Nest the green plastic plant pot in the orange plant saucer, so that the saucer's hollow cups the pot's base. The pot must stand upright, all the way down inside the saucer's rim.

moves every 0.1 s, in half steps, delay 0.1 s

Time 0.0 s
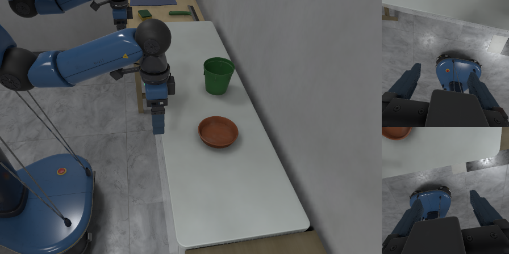C546 R485636388500600500518500402094e408600387 L439651516500600500518500402094e363610497

hold
R505500494501500496500 L510500497500502497500
R514500486502500491500 L526498493502504494500
R529498472502500484500 L551498487503508490500
R545498456504500475500 L576500478504512482500
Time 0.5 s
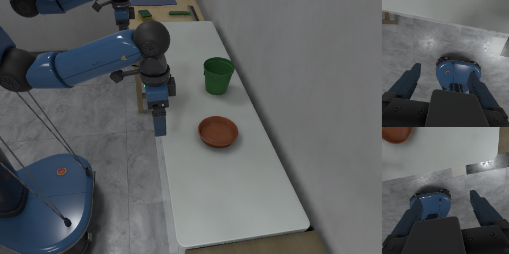C546 R487636386505600501519500402094e408601386 L443651515503600501516500401094e365610497

R554500448506500469500 L594498475505514478500
R559498442507500465500 L603496472504514475500
R560496440507500465500 L605496470504516475500
R560496440506500464500 L605496470503518474500
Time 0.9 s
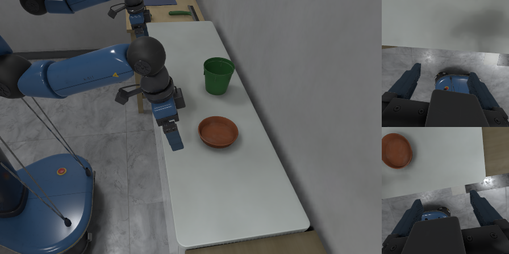C546 R499636374528596506518500402094e406601381 L464651509519598503505502400094e373607497

R559496442506500464500 L606496472501516476500
R556496445506500467500 L608496470501516476500
R551494451506500469500 L606496469501516473500
R542496459505500474500 L604496468500518474500
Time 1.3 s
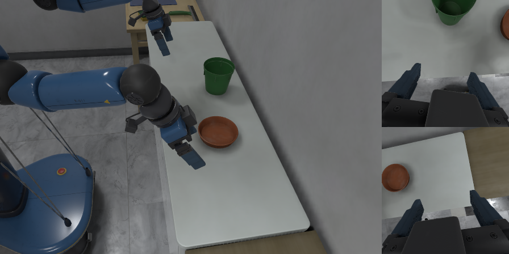C546 R512635362552585510519500402094e406601375 L488650503537593500493503400094e385602496

R530496468503500480500 L603494469498518473500
R520496478501502486500 L602494471497516475500
R511496489 L589496474497514478500
R505498497500500497500 L573494478499512482500
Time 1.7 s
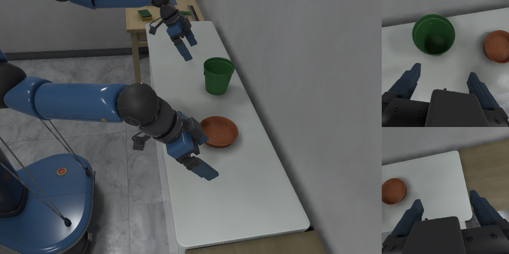C546 R518634355563577512518500402094e406601372 L511649496553584493481504402094e398594495

R500500500 L555496485498510486500
L539496490499506489500
L521498493499504494500
hold
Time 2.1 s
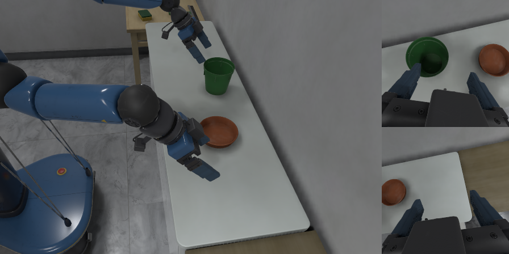C546 R519634355563577512518500402094e406600372 L522649492560579489475505403094e408585495

hold
L499500502
hold
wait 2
R500498500
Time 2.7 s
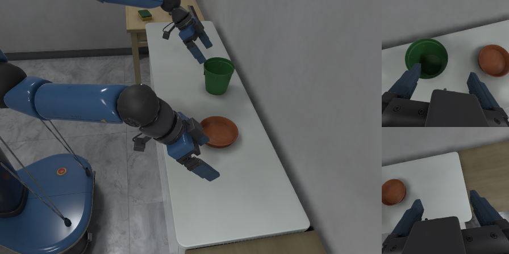C546 R518634355563577512518500402094e406601372 L522649492560579489475505403094e409584495

Le496510499
hold
Re501510498 L500498500e494518501
Le494520501
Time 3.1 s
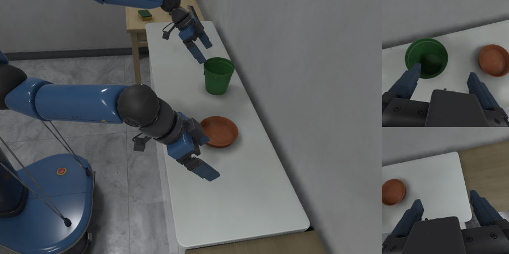C546 R518634355563577512518500402094e406601372 L522649492560579489475505403094e409585495

hold
Re504514498 Le496522499
Re504520498 Le494530498
Re504524498 Le493532499
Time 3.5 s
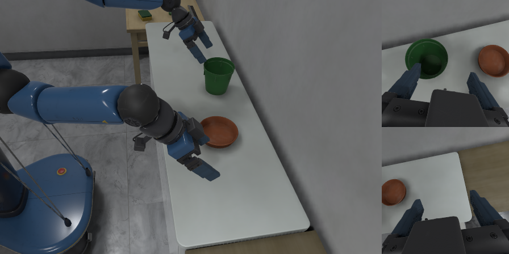C546 R518634355563577512518500402094e407604372 L522649492560579489475505403094e408589495

Re505520497 L500496500e496530499
R500498500e507522498 Le496532499
Re507524498 Le497532500
Re508526496 Le497534500
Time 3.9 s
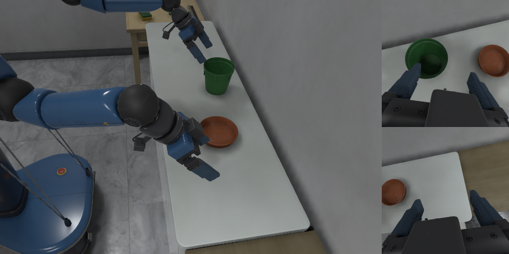C546 R518634355563577512518500402094e408610371 L522649492560579489475505403094e407596495

Re508528496 Le498536499
Re510528497 Le500536500
Re511530496 Le500536500
Re512530494 Le502538501
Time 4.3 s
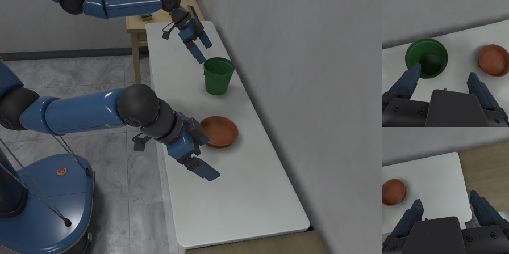C546 R518634355563577512518500402094e410616371 L522649492560579489475506403094e407604495

R500498500e514530496 L500498500e503538500
Re514530496 Le504536501
Re514530496 Le504536501
Re515528494 Le504536501
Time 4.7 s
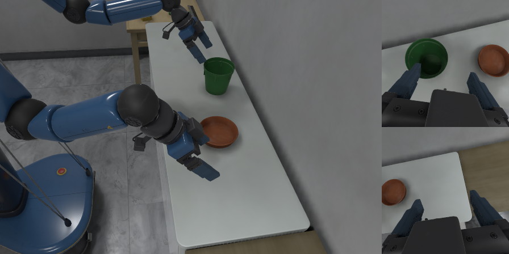C546 R518634355563577512518500402094e412623370 L522649492560579489475505403094e407612495

Re515528494 Le506534499
Re515528494 Le507532501
Re515526494 Le507532501
Re515526494 Le507532501
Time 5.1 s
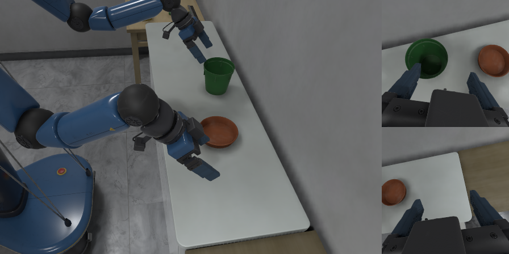C546 R518634355563577512518500402094e416630369 L522648492560579489475505403094e409620495

Re518526494 Le507532501
Re518526494 Le510532500
Re518524494 Le510530500
Re518524494 Le510528500
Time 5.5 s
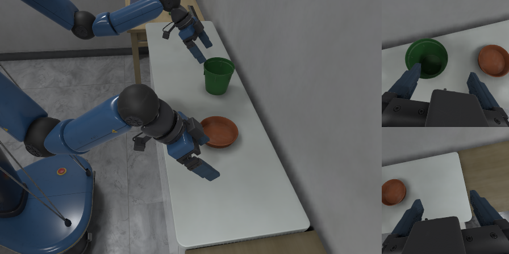C546 R518634355563577512518500402094e419636368 L522648492560579489475505403094e411627495

Re518522494 Le510528500
Re518522494 Le510528500
Re518522494 Le510528500
Re518522494 Le512528501
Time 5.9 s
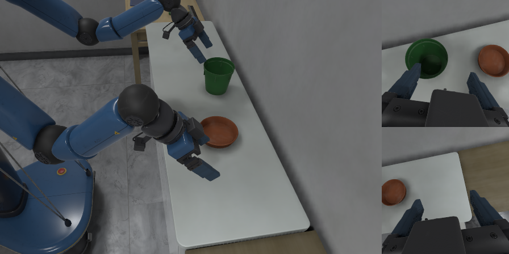C546 R518634355563577512518500402094e423641366 L522649492560579489475505403094e413634495

Re518520494 Le512526501
Re518520494 Le512524501
Re518518494 Le512524501
Re518518494 Le512524501
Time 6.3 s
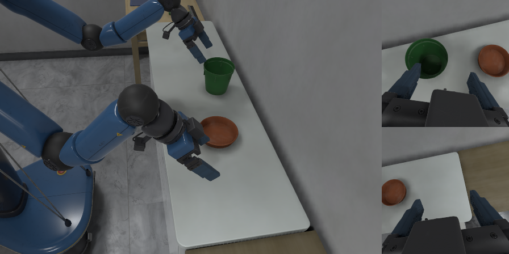C546 R518634355563577512518500402094e428645365 L522648492560579489475505403094e416639495

Re518518494 Le512524501
R500500500e518518494 L500500500e513522500
Re518516494 Le512522501
Re514512496 Le510518500
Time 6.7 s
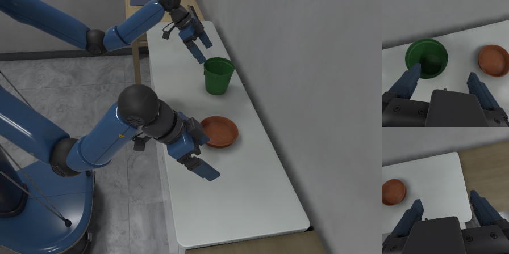C546 R519634355563577512518500402094e432649364 L522649492560579489475505403094e419644496

Re511510496 Le507514501
Re511510496 Le507514501
Re508510496 Le507514501
R500500500e508508496 Le506512499
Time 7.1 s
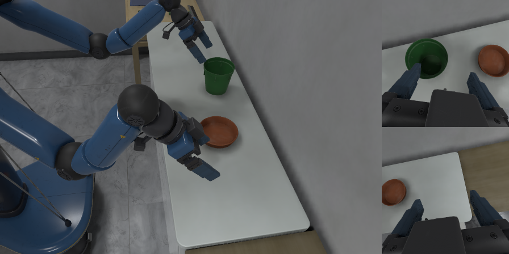C546 R518634355563577512518500402094e435652363 L522649492560579489475506403094e421648496

Re507508498 Le504510501
hold
Re504506498 Le503508500
hold
